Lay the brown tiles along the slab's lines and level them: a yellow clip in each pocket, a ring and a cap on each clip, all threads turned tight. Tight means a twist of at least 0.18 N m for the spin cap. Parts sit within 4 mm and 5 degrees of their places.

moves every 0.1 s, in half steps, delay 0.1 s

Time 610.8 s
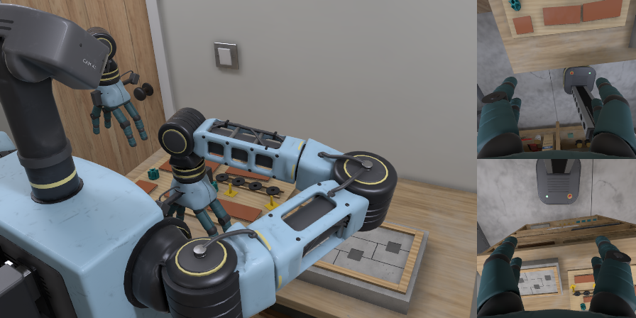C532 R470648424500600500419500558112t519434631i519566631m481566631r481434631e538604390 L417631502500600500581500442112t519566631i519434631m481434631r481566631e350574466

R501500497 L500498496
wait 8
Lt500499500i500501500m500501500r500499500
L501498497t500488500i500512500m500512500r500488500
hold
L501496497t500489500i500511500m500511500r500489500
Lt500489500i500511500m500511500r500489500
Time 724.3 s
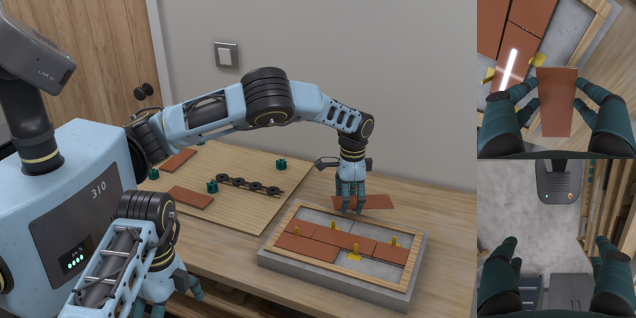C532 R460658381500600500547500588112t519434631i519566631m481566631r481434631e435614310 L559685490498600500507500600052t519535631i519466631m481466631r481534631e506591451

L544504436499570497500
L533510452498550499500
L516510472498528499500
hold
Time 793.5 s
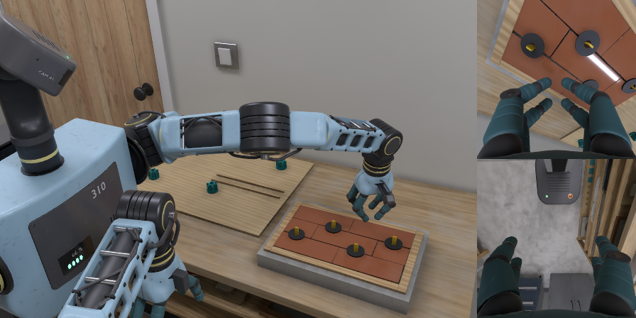C532 R460658381500600500547500588112t519434631i519566631m481566631r481434631e435614310 L565682478498599512402501481012t519514630i519486630m481486630r481515630e504600436

L379502578497426501500t500497499i500504499m500504499r500496499e488470500
L379502578497426501500t500499500i500501500m500501500r500498500e493472508
L379502578498426499500m500499500
L379500580497426498500
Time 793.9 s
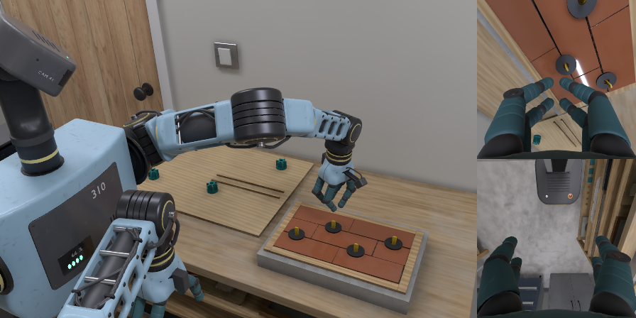C532 R460658381500600500547500588112t519434631i519566631m481566631r481434631e435614310 L545682490495600508418500442008t519512631i519488630m481488631r481512630e501593435

L378502579497426498500t500501500
L379502580497426498500e509482540
L378502579499426497500e510484547
L379502578499426497500e512486555
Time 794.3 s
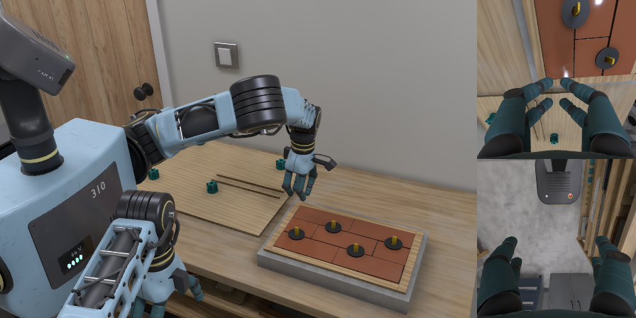C532 R460658381500600500547500588112t519434631i519566631m481566631r481434631e435614310 L525683503494600503450500414010t519513631i519487631m481487631r481513631e502589440

L379502578499426497500e512490563
L379502578499426497500e514496571
L379502578499428497500e515500578
L379502578502428497500e514504584
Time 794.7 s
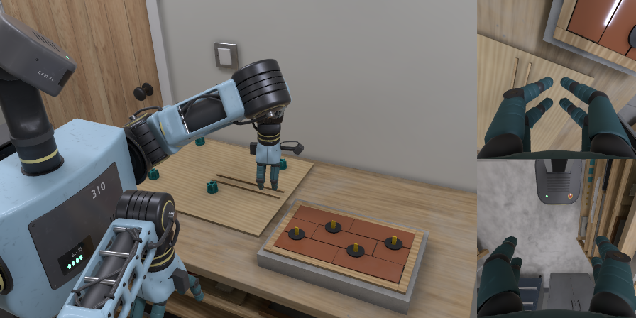C532 R460658381500600500547500588112t519434631i519566631m481566631r481434631e435614310 L505683516496600500490499400010t519513631i519487631m481487631r481513631e504587451

L379502578502428497500e510508591
L379502578502426497500e506512598
L379502578502428497500e500516604
L380502576504428498500e493522607
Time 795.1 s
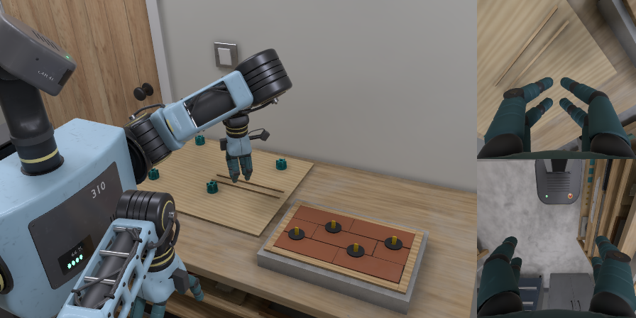C532 R460658381500600500547500588112t519434631i519566631m481566631r481434631e435614310 L488684528498600499527499404010t519513631i519487631m481487631r481513631e505587466

L387510571504432498500e487526606
L397522565503440499500
L426538547503458499500
L454548527
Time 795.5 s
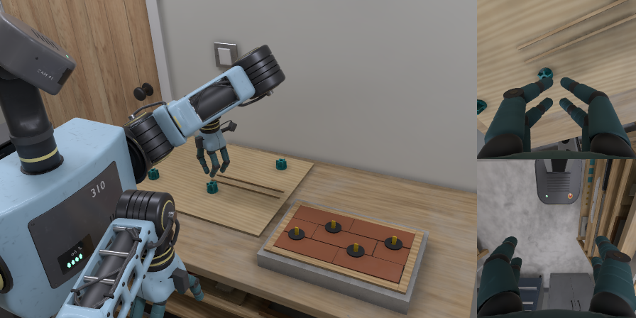C532 R460658381500600500547500588112t519434631i519566631m481566631r481434631e435614310 L467686541500600499565499424010t519513631i519487631m481487631r481513631e503591485

L480538511
L492520502
hold
hold
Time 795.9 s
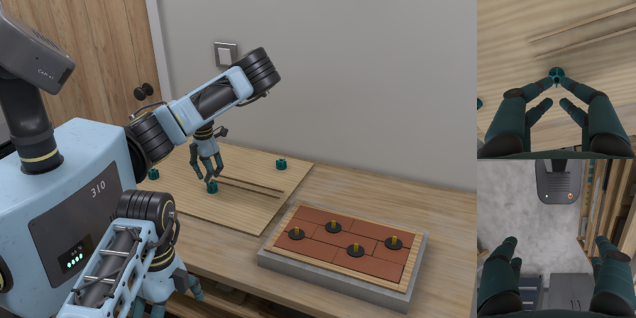C532 R460658381500600500547500588112t519434631i519566631m481566631r481434631e435614310 L463692543500600500570500428010t519513631i519487631m481487631r481513631e501595493

hold
hold
L503518506
L508536509
L508550509
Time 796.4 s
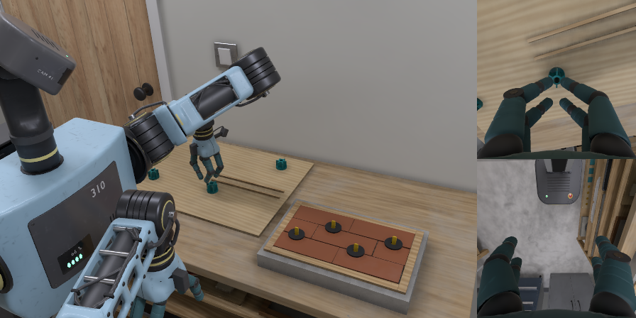C532 R460658381500600500547500588112t519434631i519566631m481566631r481434631e435614310 L463693544500600500569500428010t519513631i519487631m481487631r481513631e501595493

L506550506
L501536503
L498518499
hold
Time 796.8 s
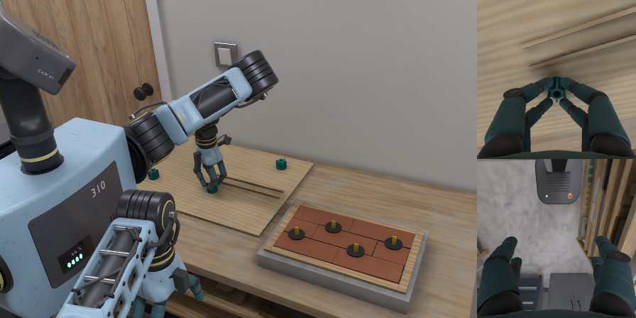C532 R460658382500600500547500588112t519434631i519566631m481566631r481434631e435614310 L465701545500600500569500428010t519513631i519487631m481487631r481513631e500598497

Lt500495500i500505500m500505500r500496500
hold
Lr500496500
Lt500495500i500505500m500505500r500495500
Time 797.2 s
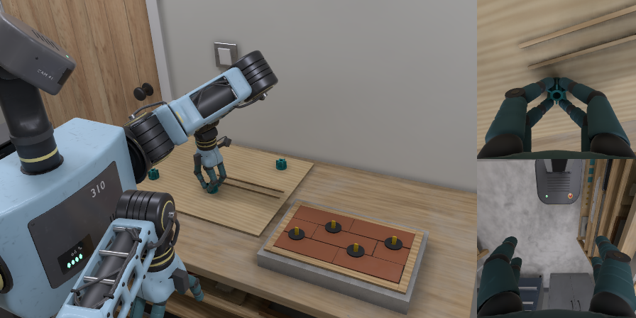C532 R460658381500600500547500588112t519434631i519566631m481566631r481434631e435614310 L465702545500600500569500428004t519510631i519490631m481489631r481510631e500598497

Lt500495500i500505500m500505500
Lt500499500i500501500m500501500r500499500
Lt500496498i500507497m500506497r500494497
Lt500493496i500513493m500512494r500488494
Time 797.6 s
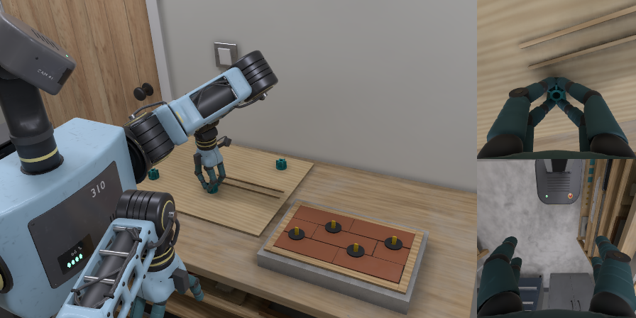C532 R460658381500600500547500588112t519434631i519566631m481566631r481434631e435614310 L465701545500600500569500428000t519508632i519492632m481492632r481508632e500598497

Lt500490494i500517490m500516491r500484491
Li500516491m500515492r500485492
Li500515492
L498484499r500486493
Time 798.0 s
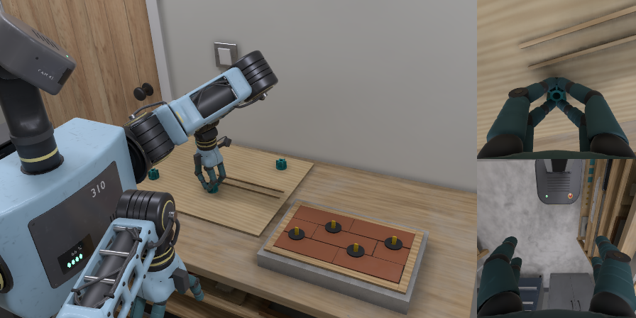C532 R460658381500600500547500588112t519434631i519566631m481566631r481434631e435614310 L465702545500600500569500428000t519507630i519493630m481493630r481507630e500598497

L498458499t500494498i500510496m500509496r500491496
L502424497
L509396489
L529398470500490500500t500492497i500512494m500511495r500489495
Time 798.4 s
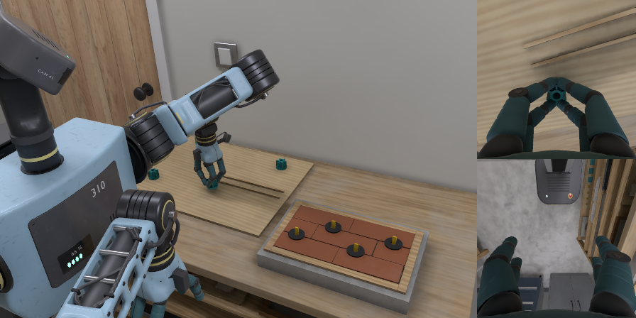C532 R460658382500600500547500588112t519434631i519566631m481566631r481434631e435614310 L465696545500600500569500428000t519507631i519493631m481493631r481507630e501596494

L557424445500476500500t500491496i500514493m500513494r500487494
L581456424498462499500i500515492m500514493r500486493
L592480413498454499500t500490496e515478379
L594492409498452499500e508484375
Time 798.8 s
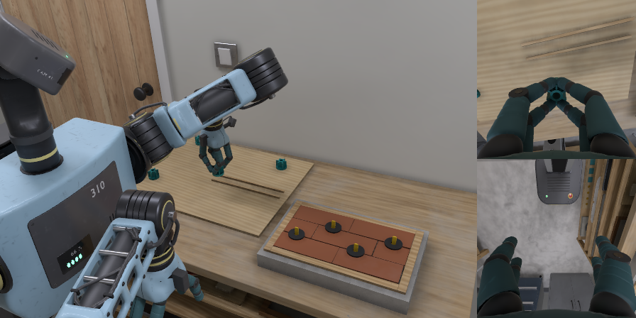C532 R460658381500600500547500588112t519434631i519566631m481566631r481434631e435614310 L473682538500600501577501436000t519507631i519493631m481493631r481507630e505591478

L594496406500452500500e498490376
L592498405500452500500
L589498402500452500500
L587498398498452499500
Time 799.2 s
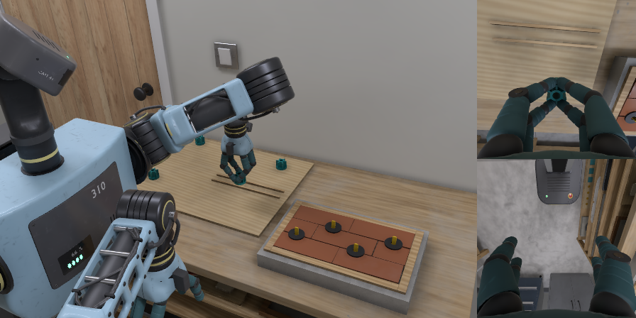C532 R460658381500600500547500588112t519434631i519566631m481566631r481434631e435614310 L490681523500600502591501459000t519507631i519493631m481493631r481507630e506589457

L583498393498452499500
L579498391498450499500e459506391
L576498389498450499500e454508399
L571498386498452499500e449510405
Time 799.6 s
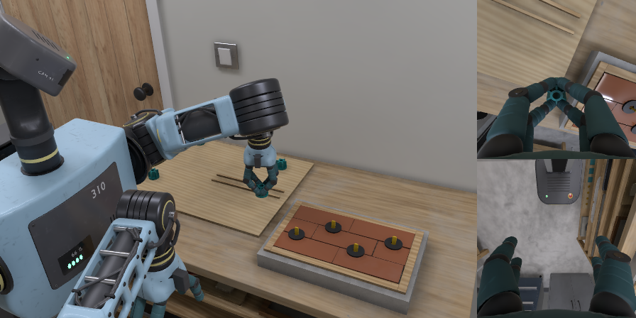C532 R460658381500600500547500588112t519434631i519566631m481566631r481434631e435614310 L504681505499600502599501486000t519507631i519493631m481493631r481507630e501591437

L567498384500452500500e445510412
L566498383500452500500e442490432
L564498382500452500500e446470457
L557502394498456499500e459462479
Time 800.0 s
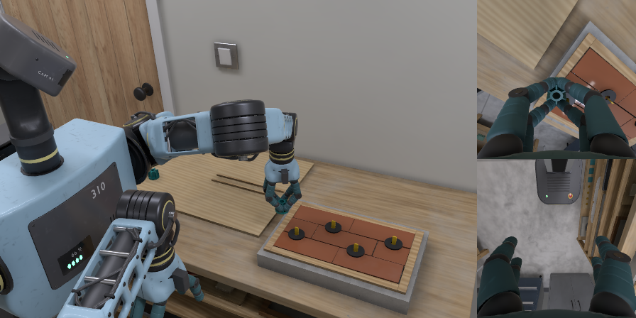C532 R460658381500600500547500588112t519434631i519566631m481566631r481434631e435614310 L516681486498600502599502515000t519507631i519493631m481493631r481507630e492592422

L545508418498466499500e474474489
L529510445498478499500
L516508472
hold
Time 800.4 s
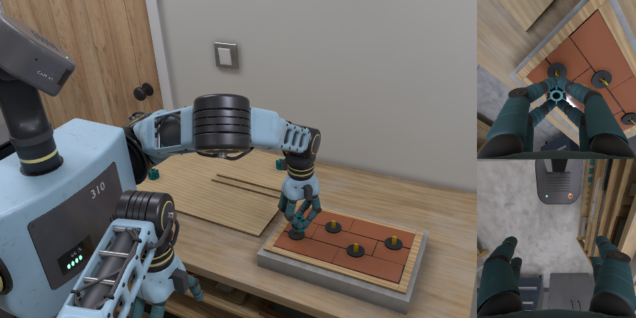C532 R460658381500600500547500588112t519434631i519566631m481566631r481434631e435614310 L525682471498600502594501535000t519507631i519493631m481493631r481507630e486587418

hold
hold
L491500516499500497500
L486504529
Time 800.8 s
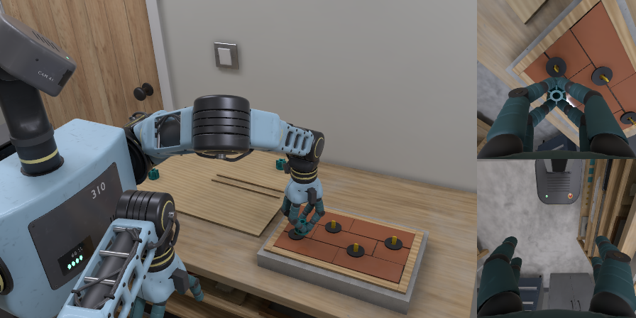C532 R460658381500600500547500588112t519434631i519566631m481566631r481434631e435614310 L526683470498600501593502537000t519507631i519493631m481493631r481507630e486588418

L482506536
L483508534499500497500
L489510523
L493512512501500498500
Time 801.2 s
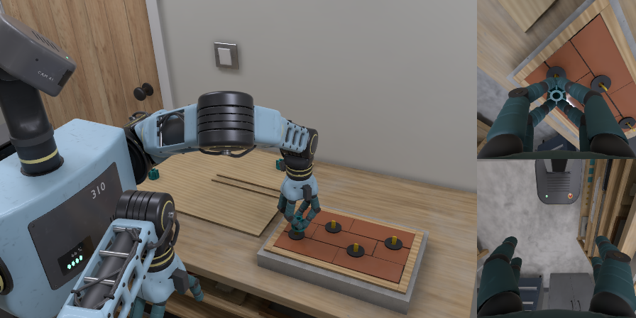C532 R460658381500600500547500588112t519434631i519566631m481566631r481434631e435614310 L524684475499600501593501537000t519507631i519493631m481493631r481507630e488587421

L495514504
L497514501
hold
hold
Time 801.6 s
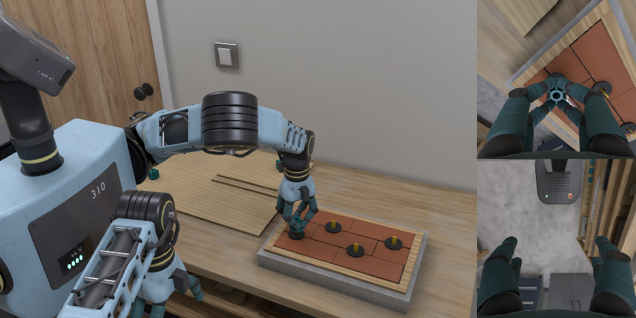C532 R460658381500600500547500588112t519434631i519566631m481566631r481434631e435614310 L523686476500600501593500537000t519507631i519493631m481493631r481507630e490588422

hold
L497500501500522500500e501494505
L498500499500550500500
L498502499500592500500e503484515
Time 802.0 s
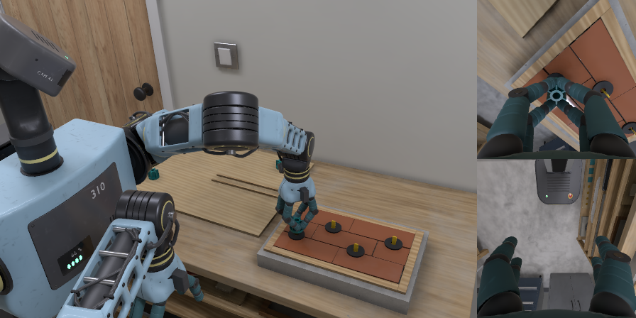C532 R460658381500600500547500588112t519434631i519566631m481566631r481434631e435614310 L523687476500600501595500531000t519507631i519493631m481493630r481507630e490588422

L497502501499622502500t499494497i501511495m501509496r501491496
L497502501501644503500i501512494m501510495r501490495e505476524
L497502501501652503500t499492496i501514493m501512494r501488494
L497502501499654502500i501515492m501513493r501486493e504472530
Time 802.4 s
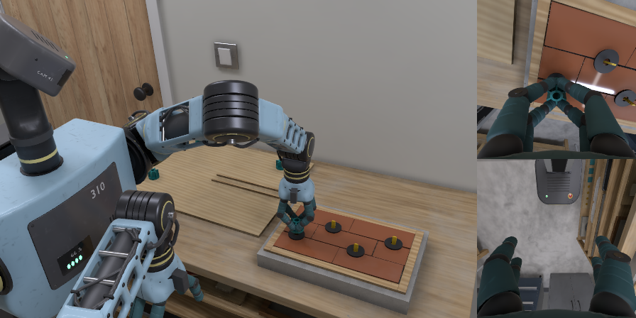C532 R460658381500600500547500588112t519434631i519566631m481566631r481434631e435614310 L523687476500600501593501464000t518507631i519493631m481493630r481507630e490585425

L497502501499654502500t500491495i501516492m501514493
L497502501499654502500e501468538
L497502501499656502500
L500500500499656502500t500491496e502464548
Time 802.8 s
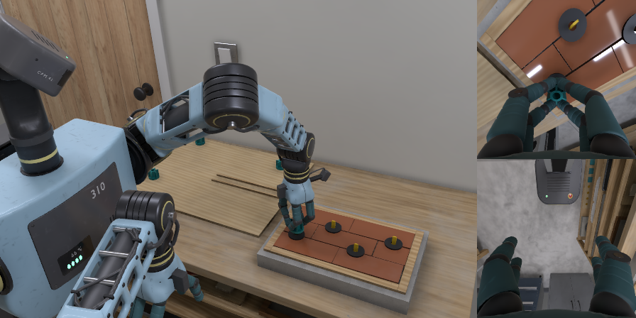C532 R460658381500600500547500588112t519434631i519566631m481566631r481434631e435614310 L523687476500600501531501405000t518507630i519493631m481494630r481507630e491580429

L499500502499656502500
L498500499499654502500e501466554
L497502501499654502500
L498502499499654502500e499468562
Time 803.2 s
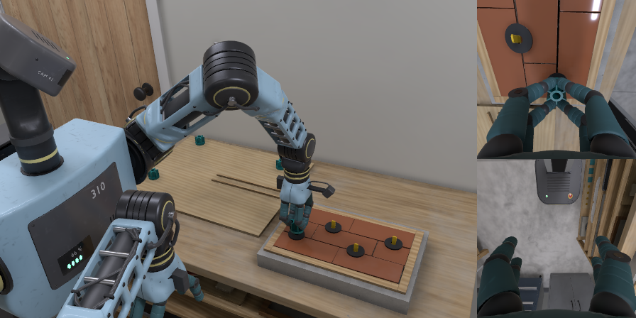C532 R460658381500600500547500588112t519434631i519566631m481566631r481434631e435614310 L523687476500600501445501417000t518507630i519493631m481494630r481507630e491574437

L498502499499654502500e499476553
L498500499499654502500e501486535
L497500501501654503500e502496513
L498502499501654503500e503500506
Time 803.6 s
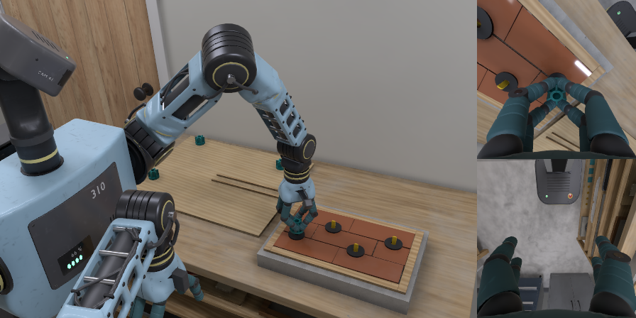C532 R460658381500600500547500588112t519434631i519566631m481566631r481434631e435614310 L523687476500600501400500491000t518507630i519493631m481494630r481507630e490569446

L498502499502654501500e503502502
L497502501499654502500e503502499
L497500501499652502500e503504495
L497502501499644502500e503504495
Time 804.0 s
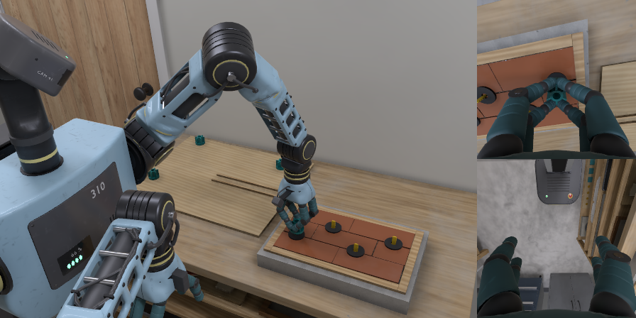C532 R460658381500600500547500588112t519434631i519566631m481566631r481434631e435614310 L523687476500600501430499572000t518507630i519493631m481494630r481507630e490569447

L497500501499630502500t500493497i500512494m500510495r500489495e503504495
L496500500501604503500t500498499i500504498m500503498r500496498
L497500501502578501500t500501500i500499500m500499500r500501500
L497500501500552500500t500503500i500497500m500497500r500503500
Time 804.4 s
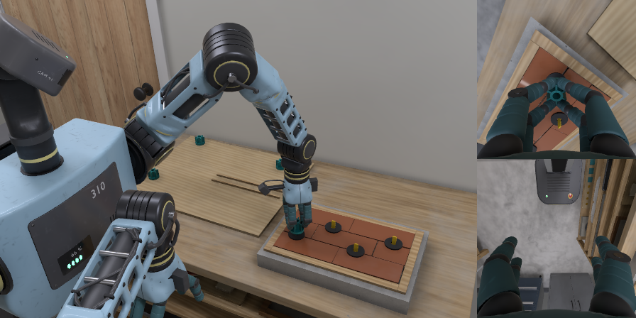C532 R460658381500600500547500588112t519434631i519566631m481566631r481434631e435614310 L523688476500600501495499600000t519507630i519492631m481493630r481508630e490569447

L497500501500530500500t500505500i500495500m500495500r500505500
L497500501500504500500t500513500i500488500m500487500r500512500
L498500499500480500500t500514501i500488500r500512500
L498498499501444498500t500513500i500492500m500488500r500508500
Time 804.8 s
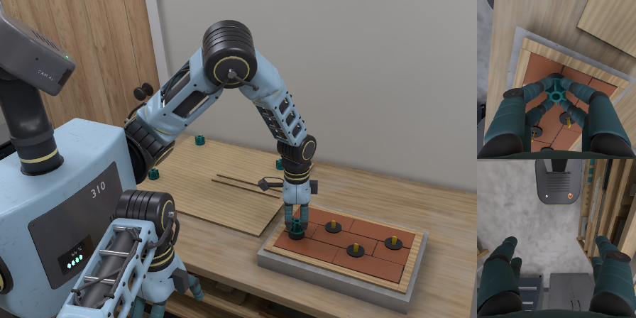C532 R460658381500600500547500588112t519434631i519566631m481566631r481434631e435614310 L523688476500600501511499599015t519516630i519485631m481486630r481515631e490569449

L497498498501410498500t500504500i500497500m500495500r500503500
L496498500501380498500t500498500m500499501
L496498500499360497500e504532442
L497498501499352497500
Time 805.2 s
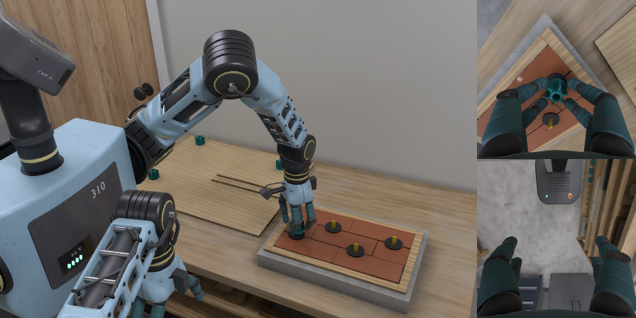C532 R460658381500600500547500588112t519434631i519566631m481566631r481434631e435614310 L523688476500600502460498591026t519522631i519479631m481479631r481521631e491571443

L497496501499348497500m500501500e501534447
L498498499501346498500
L498498499501346498500e500536456
L498498499501346498500
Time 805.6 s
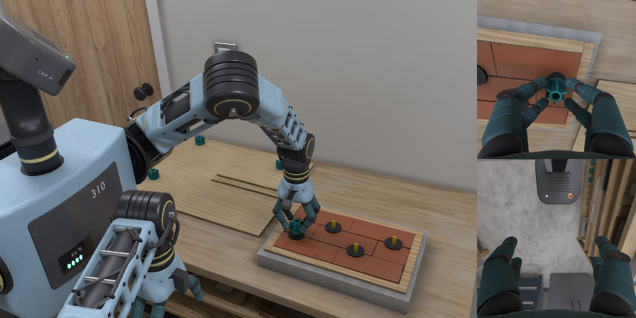C532 R460658381500600500547500588112t519434631i519566631m481566631r481434631e435614310 L523687476500600501407499538025t519520631i519479631m481479631r481521631e491577434

L497498501499346497500
L497500501499346497500e501532470
L497500501499346497500
L498500499501346498500e498526476
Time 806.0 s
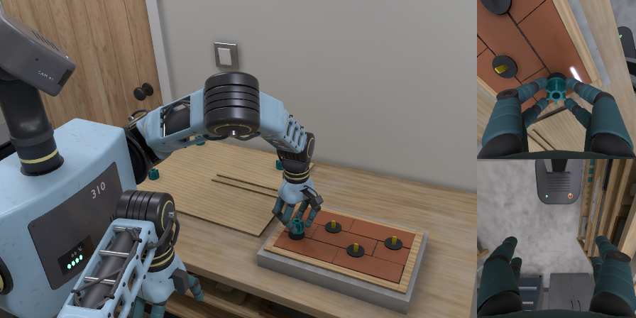C532 R460658381500600500547500588112t519434631i519566631m481566631r481434631e435614310 L523687476499600501419500442025t519520631i519479631m481480631r481521631e491583427

L497498501501346498500
L498498499501346498500
L497498501502346497500e498524480
L497500501501346498500
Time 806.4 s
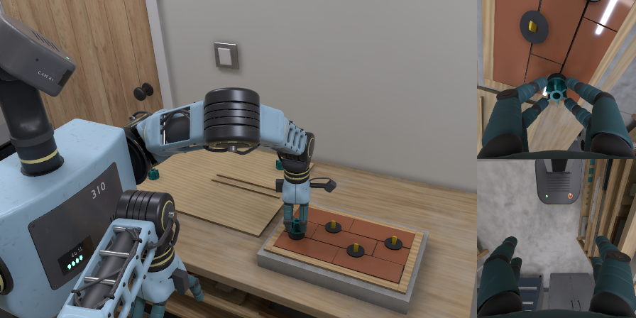C532 R460658381500600500547500588112t519434631i519566631m481566631r481434631e435614310 L523687476499600501494501400025t519520631i519479631m481480631r481521631e491587423

L497498501501346498500
L497500501499346497500e499520486
L498500499501346498500
L498500499501346498500e499504497
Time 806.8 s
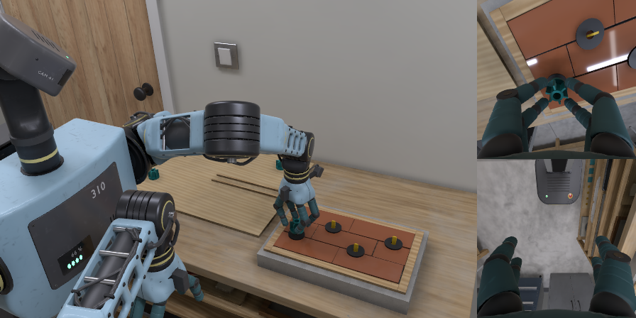C532 R460658381500600500547500588112t519434631i519566631m481566631r481434631e435614310 L523687476500600501574501433025t519520631i519479631m481480631r481521631e490591420

L498498499501350498500e500492504
L498498499501368498500
L497498501501392498500t500496500i500505500m500505500r500496500
L497500501501426498500
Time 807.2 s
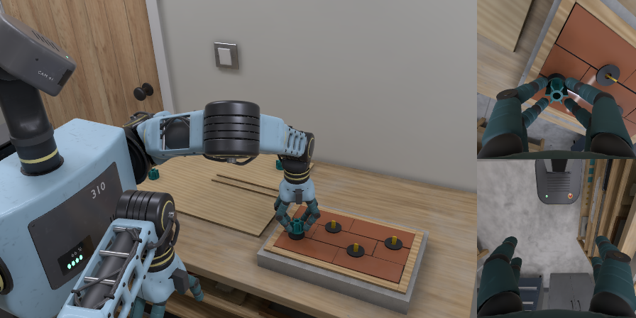C532 R460658381500600500547500588112t519434631i519566631m481566631r481434631e435614310 L523687476500600501600500510025t519520631i519479631m481480631r481520631e490591420

L497500501501454498500t500496500i500505500m500505500r500496500e500502500
L498498499500476500500t500496500i500505500m500505500r500496500
Lt500498500i500505500m500501500r500496500
L497498501t500501500i500505500r500496500
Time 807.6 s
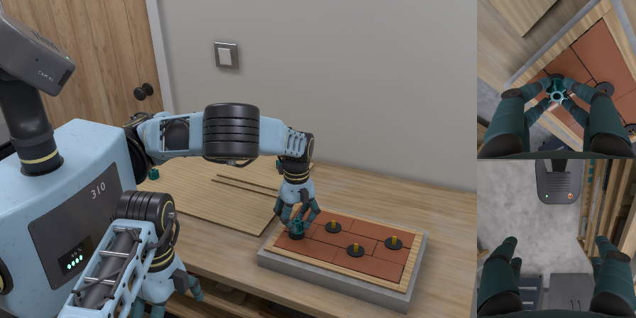C532 R460658381500600500547500588112t519434631i519566631m481566631r481434631e435614310 L523687476500600501593500537014t519516631i519485631m481484631r481516631e490592420

Li500505500r500496500
Li500505500r500496500
Li500505500r500496500
Li500505500r500496500
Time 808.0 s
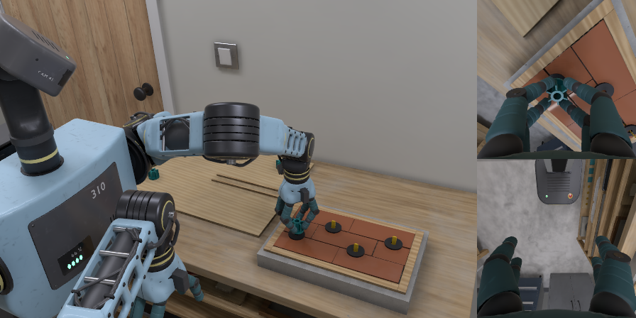C532 R460658381500600500547500588112t519434631i519566631m481566631r481434631e435614310 L523687476499600501593500537011t519517631i519490631m481484631r481512631e490592420

L497500501500504500500t500498499i500504498m500505498r500497498
L497500501500522500500t500494498i500509495m500511496r500491496
L498500499500546500500t500490496i500514492m500516493r500486493
L500498500500586500500t500491497i500514493
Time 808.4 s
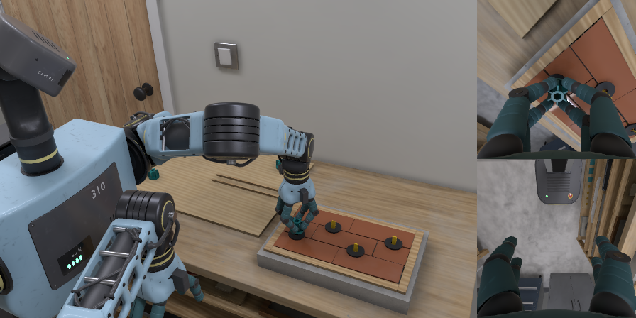C532 R460658381500600500547500588112t519434631i519566631m481566631r481434631e435614310 L523688476499600501595500531003t519514630i519495630m481490629r481508630e490592420

L500498500500618500500t500493498m500510496r500488494e501484510
L497498501499642502500t500495498r500488494
L497498501499650502500e503476518
L497498501499654502500i500512494
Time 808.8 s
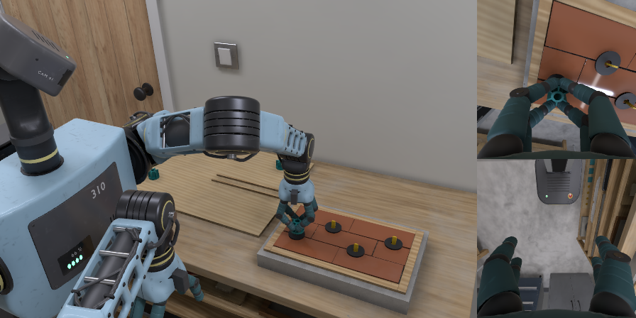C532 R460658381500600500547500588112t519434631i519566631m481566631r481434631e435614310 L523688476500600501594501466000t519511629i519496629m481493628r481507629e490590421

L498498499499654502500e502476520
L498498499499656502500
L498498499499656502500e502472524
L497498501499654502500
